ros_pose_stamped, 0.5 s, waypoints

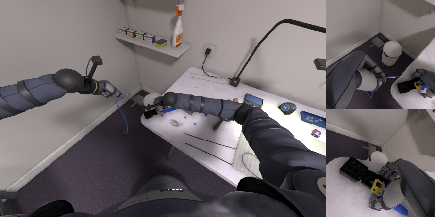R 553 -24 760, -1 0 -100, 94 34 -1, 70, tips 15 4 125, 21 88 125, 4 89 125, -12 90 122, -27 86 110. L 536 165 934, 2 -61 -79, -90 -36 25, 0, tips 14 -41 124, 17 -53 126, 7 -45 62, -10 -43 56, -22 -42 51. Base. Head -6 52. Camera 125 -7 1320, 62 -6 -78, -10 -100 0
right_pose: {position: {x: 0.5532, y: -0.0241, z: 0.7603}, orientation: {x: -0.577, y: -0.817, z: 0.001, w: 0.003}}
right_gripper: {position: 0.0697}
right_thumb: {thumb_x: 0.0146, thumb_y: 0.0036, thumb_z: 0.1248}
right_index: {index_x: 0.0210, index_y: 0.0878, index_z: 0.1253}
right_middle: {middle_x: 0.0037, middle_y: 0.0888, middle_z: 0.1253}
right_ring: {ring_x: -0.0123, ring_y: 0.0900, ring_z: 0.1216}
right_little: {little_x: -0.0269, little_y: 0.0856, little_z: 0.1102}
left_pose: {position: {x: 0.5360, y: 0.1648, z: 0.9338}, orientation: {x: 0.807, y: -0.497, z: 0.177, w: 0.267}}
left_gripper: {position: 0.0000}
left_thumb: {thumb_x: 0.0138, thumb_y: -0.0409, thumb_z: 0.1242}
left_index: {index_x: 0.0166, index_y: -0.0529, index_z: 0.1256}
left_middle: {middle_x: 0.0065, middle_y: -0.0455, middle_z: 0.0624}
left_ring: {ring_x: -0.0102, ring_y: -0.0430, ring_z: 0.0562}
left_little: {little_x: -0.0222, little_y: -0.0420, little_z: 0.0509}
base: {forward: 0.0000, left: 0.0000, turn_left: 0.000}
head: {pan: -0.099, tilt: 0.901}

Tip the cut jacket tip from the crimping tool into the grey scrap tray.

right_pose: {position: {x: 0.5531, y: -0.0241, z: 0.7603}, orientation: {x: -0.577, y: -0.817, z: 0.001, w: 0.004}}
right_gripper: {position: 0.0557}
right_thumb: {thumb_x: 0.0147, thumb_y: 0.0091, thumb_z: 0.1248}
right_index: {index_x: 0.0210, index_y: 0.0783, index_z: 0.1253}
right_middle: {middle_x: 0.0037, middle_y: 0.0791, middle_z: 0.1253}
right_ring: {ring_x: -0.0123, ring_y: 0.0910, ring_z: 0.1216}
right_little: {little_x: -0.0273, little_y: 0.0861, little_z: 0.1089}
left_pose: {position: {x: 0.5360, y: 0.1648, z: 0.9339}, orientation: {x: 0.807, y: -0.497, z: 0.177, w: 0.267}}
left_thumb: {thumb_x: 0.0165, thumb_y: -0.0519, thumb_z: 0.1203}
left_index: {index_x: 0.0181, index_y: -0.0417, index_z: 0.1213}
left_middle: {middle_x: 0.0065, middle_y: -0.0455, middle_z: 0.0623}
left_ring: {ring_x: -0.0103, ring_y: -0.0432, ring_z: 0.0560}
left_little: {little_x: -0.0219, little_y: -0.0420, little_z: 0.0508}
base: {forward: 0.0001, left: 0.0000, turn_left: 0.000}
